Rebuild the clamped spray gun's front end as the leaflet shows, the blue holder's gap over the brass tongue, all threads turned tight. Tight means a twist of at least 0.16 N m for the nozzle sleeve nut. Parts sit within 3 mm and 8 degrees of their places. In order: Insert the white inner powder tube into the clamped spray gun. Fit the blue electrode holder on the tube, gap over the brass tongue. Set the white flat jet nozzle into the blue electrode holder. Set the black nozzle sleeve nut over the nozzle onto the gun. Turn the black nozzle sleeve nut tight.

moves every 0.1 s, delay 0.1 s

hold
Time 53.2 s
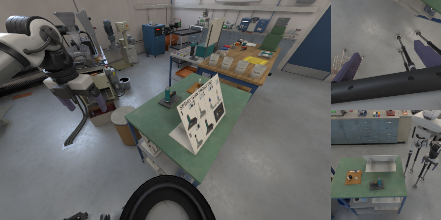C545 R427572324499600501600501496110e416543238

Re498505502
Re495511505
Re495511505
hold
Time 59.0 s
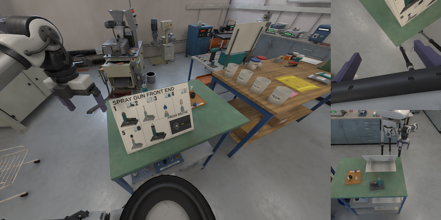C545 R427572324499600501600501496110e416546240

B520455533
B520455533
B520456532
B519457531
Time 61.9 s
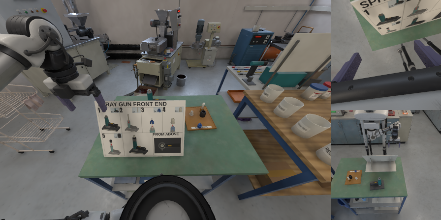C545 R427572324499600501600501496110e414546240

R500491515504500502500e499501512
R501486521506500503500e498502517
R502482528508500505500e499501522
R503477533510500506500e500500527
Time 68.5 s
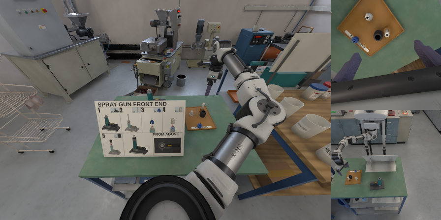C545 R563597393500600500538500592110e565560305

hold
R499502500500500500460
R499514500500500500460
R499528500500500500460
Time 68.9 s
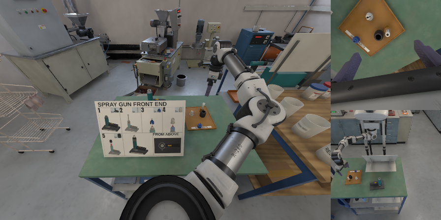C545 R563598393500600500538500592110e566561305

R500537500
R500538500500500500460
R500535500500500500460e505515496
R500529500500500500463
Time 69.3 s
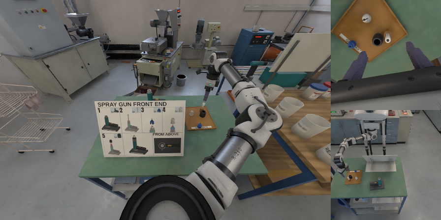C545 R563613393500600500538500592065e568569304

R500518500
R500509500
R500502500
hold
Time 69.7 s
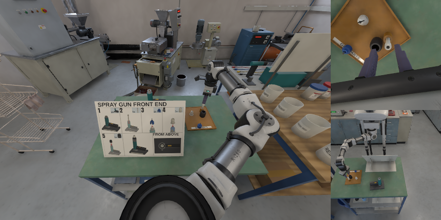C545 R563620393500600500538500592036e569571304

hold
R502507502
R504514503
R503515502
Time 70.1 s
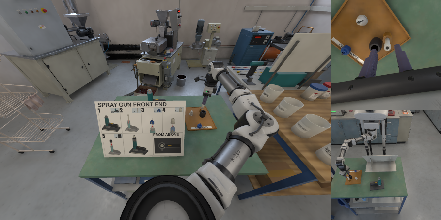C545 R564623394500600500538500592036e568573304

R501510501
R500506500
R500504500
R500503500
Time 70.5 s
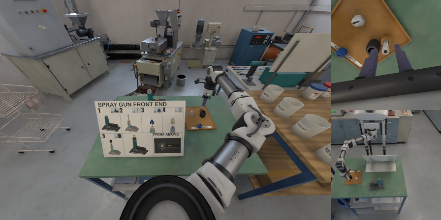C545 R564626394500600500538500592036e569575304

hold
R500500500500500500464
hold
hold
hold
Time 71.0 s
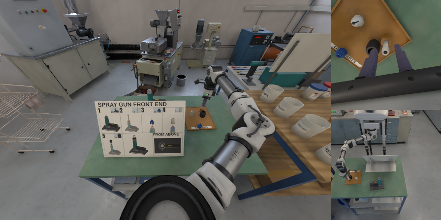C545 R564627394500600500538500592033e569575304

hold
hold
hold
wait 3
R500486500
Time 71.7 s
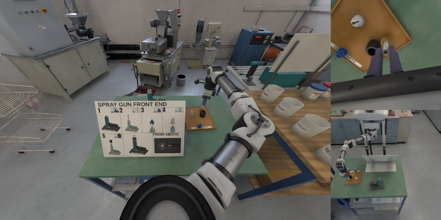C545 R564627394500600500538500592014e569575304

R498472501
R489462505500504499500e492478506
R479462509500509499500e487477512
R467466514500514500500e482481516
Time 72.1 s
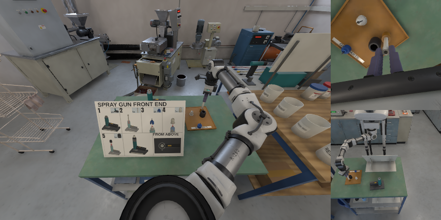C545 R561615396500600500542500591014e565567307

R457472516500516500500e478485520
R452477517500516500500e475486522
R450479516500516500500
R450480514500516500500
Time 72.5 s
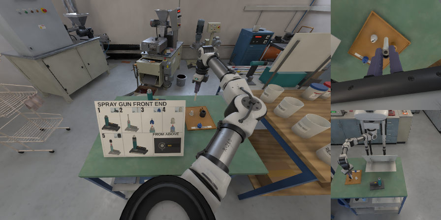C545 R546604401500600500559500581014e558562313

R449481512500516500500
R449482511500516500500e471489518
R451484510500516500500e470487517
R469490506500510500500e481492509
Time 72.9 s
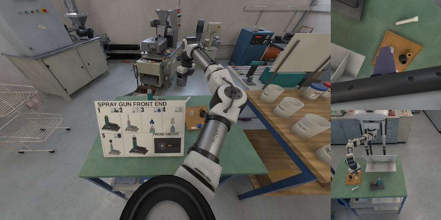C545 R522595407500600500578500562000e543557323

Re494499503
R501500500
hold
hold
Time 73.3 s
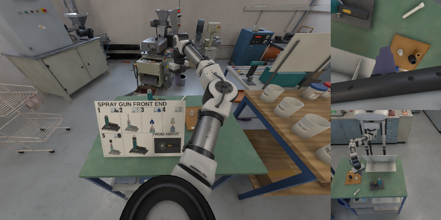C545 R516593408500600500582500558000e541556324

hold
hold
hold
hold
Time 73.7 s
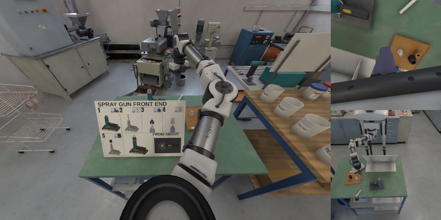C545 R516593408500600500582500558000e542556324

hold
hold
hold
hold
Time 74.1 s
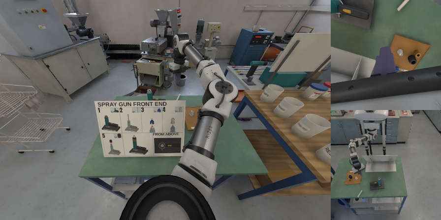C545 R516593408500600500582500558000e542556324

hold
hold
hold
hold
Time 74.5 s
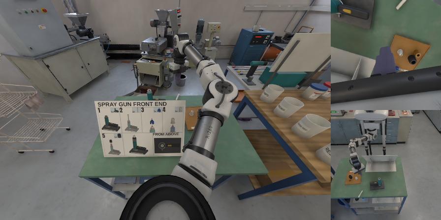C545 R516593408500600500582500558000e542556324

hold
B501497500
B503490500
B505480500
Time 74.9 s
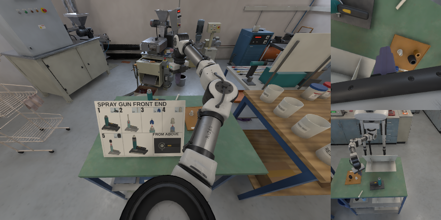C545 R517593408500600500582500558000e542556324

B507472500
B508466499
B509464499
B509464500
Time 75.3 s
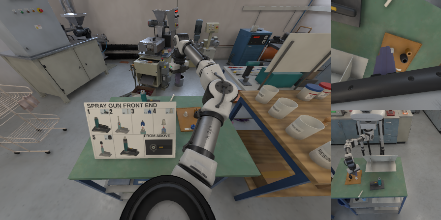C545 R516593408500600500582500558000e540556324

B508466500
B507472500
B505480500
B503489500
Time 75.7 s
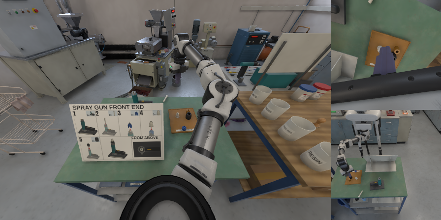C545 R516593408499600500582500558000e540556324

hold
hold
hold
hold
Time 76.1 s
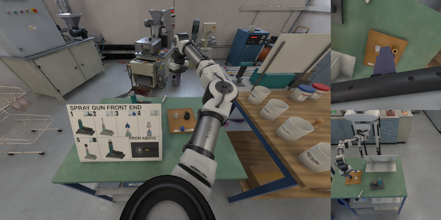C545 R516593408500600500582500558000e542556324

hold
R495506505501507501534
R489511510502515501500
R486515513503518501500
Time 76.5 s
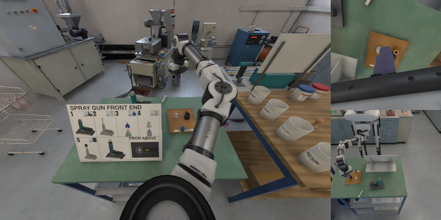C545 R515595409499600501585500552000e541557324

R486516513503518501500
R486517512504518501500
R486518513504518501500
R486520513504518501500e494507505
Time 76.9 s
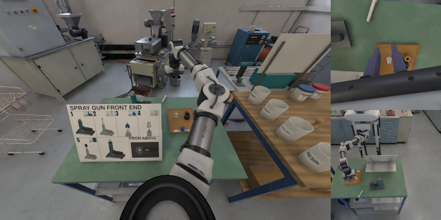C545 R509602415498600507596500528030e538561327

R486521513504518501500
R486523513504518500500
R485525514504518500500
R485528514504518499500
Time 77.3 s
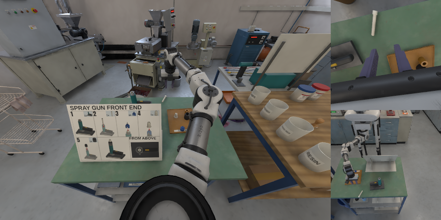C545 R502612421500599513600500499034e534566330

R486531514504517499500
R487536514504517499500e485514508
R487538513504516499500
R489537510504512499500
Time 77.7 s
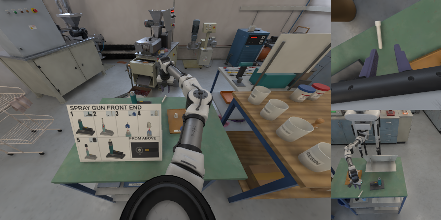C545 R497625426504598517597500476034e529571332

R492535507503509499500
R495531505
R497525503501503500500
R499515501
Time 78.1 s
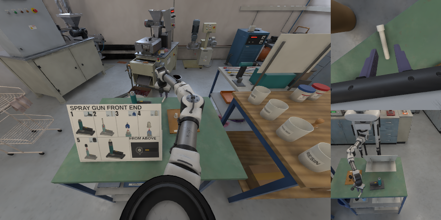C545 R494639429507598520594500466034e525578334

R500507500
R500502500
hold
hold
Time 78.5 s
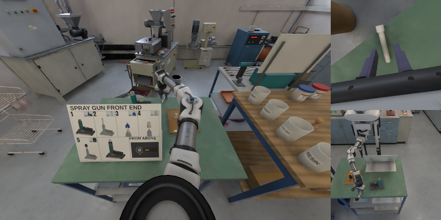C545 R494642429507598520594500465034e524581334

hold
R500501500
R500503501
R500505501
R500506501
R500506501
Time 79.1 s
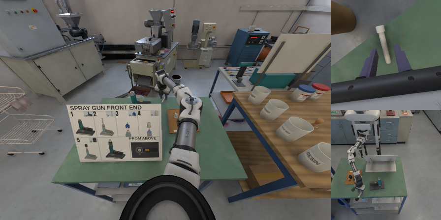C545 R494643430507598520594500465034e524581334

R500506501
R500505501
R500504500
R500503500e499498501
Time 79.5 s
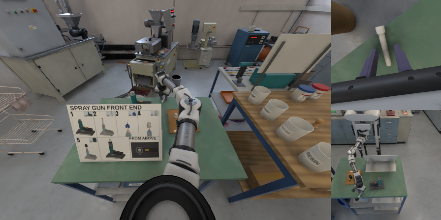C545 R494646430507598520594500465034e523583334

R500503500
R500503500
R500504500
R500500500
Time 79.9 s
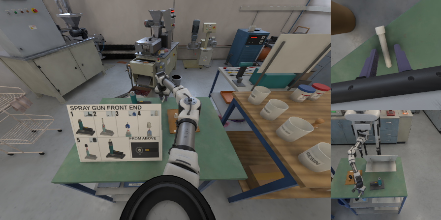C545 R494646430507598520594500465034e523582335

hold
hold
hold
hold
hold
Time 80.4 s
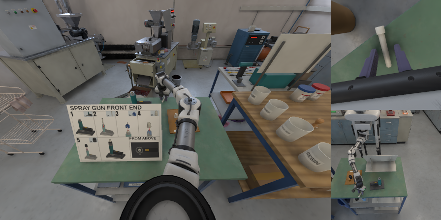C545 R494646430507598520594500465034e523582335

R500500500500500500466
hold
hold
hold
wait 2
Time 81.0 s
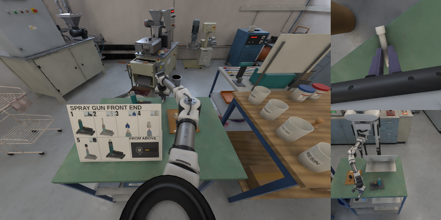C545 R494646430507598520594500465010e523582335

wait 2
R500486498500501500500
R502471496500502500500
R506459490500505500500
R510456483500508500500e523476492
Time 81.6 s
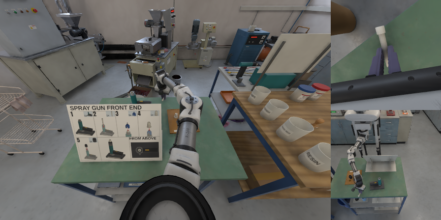C545 R495639429508598520593500463010e527577333

R516459475500513500500e531473487
R521464467499516500500
R525473462499518500500
R526481460499519500500
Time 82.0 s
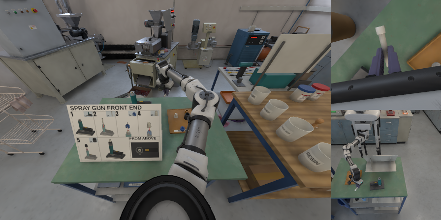C545 R501623417511598519584501446010e541568327

R526488460499520500500e535488476
R526492459499520500500e533489475
R526494458499520500500e531490474
R525496458499519500500e529491473
